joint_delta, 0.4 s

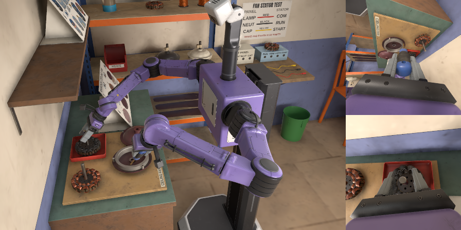R joints 87 35 78 80 42 54 40, 713 -163 102, 67 9 -74, 13 -99 0, 47. L joints 111 81 87 118 92 84 108, 465 237 288, 25 -53 -81, 97 14 21, 33. Torso joints 735. Base. Camera 510 1072 988, -17 -82 -55, -98 21 -1

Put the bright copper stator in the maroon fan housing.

R511506499513504512496499 L500502500501500500500467 B500500500
